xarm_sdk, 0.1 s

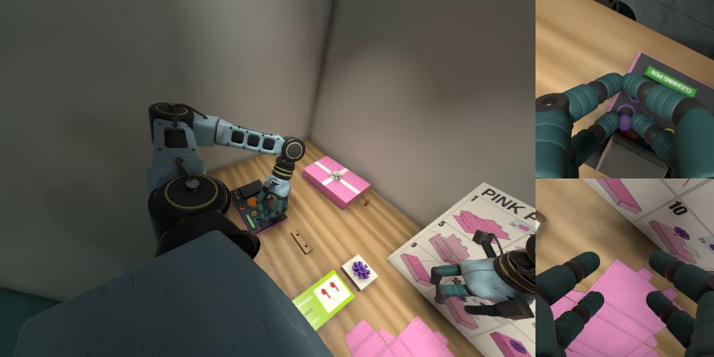R 477 -55 117, 0 0 -100, 65 -76 0, 36, tips 19 -26 131, 19 26 131, -19 26 131, -19 -26 131. L 248 340 73, -50 -25 -83, -45 89 0, 0, tips 19 4 131, 19 -8 131, -19 -12 131, -19 13 131. Base. Head 60 46. Camera 93 71 563, 35 60 -72, 86 -51 0
right.set_servo_cartesian([477.2, -55.4, 116.9, 179.9, -0.1, 40.2])
right.set_gripper_position(277)
right.move_thumb(18.5, -26.4, 131.2)
right.move_index(18.6, 26.2, 131.1)
right.move_middle(-18.6, 26.1, 130.9)
right.move_ring(-18.6, -25.9, 131.0)
left.set_servo_cartesian([248.4, 339.9, 72.7, 179.8, -34.0, -153.3])
left.set_gripper_position(0)
left.move_thumb(18.5, 4.5, 131.0)
left.move_index(18.6, -8.3, 130.8)
left.move_middle(-18.6, -11.7, 131.5)
left.move_ring(-18.6, 12.8, 131.3)
base.move(0.0, 0.0, 0.0)
head.move(59.6, 46.0)

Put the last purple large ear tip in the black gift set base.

right.set_servo_cartesian([477.9, -55.4, 116.4, 179.9, 0.0, 40.2])
right.set_gripper_position(274)
right.move_thumb(18.5, -25.7, 130.8)
right.move_index(18.6, 26.4, 131.1)
right.move_middle(-18.6, 26.4, 130.8)
right.move_ring(-18.6, -25.8, 130.9)
left.set_servo_cartesian([243.1, 339.3, 52.5, 179.8, -34.4, -150.5])
left.set_gripper_position(4)
left.move_thumb(18.5, 2.1, 129.9)
left.move_index(18.6, -4.1, 128.8)
left.move_middle(-18.6, -5.7, 129.3)
left.move_ring(-18.6, 6.2, 128.9)
head.move(59.5, 46.0)
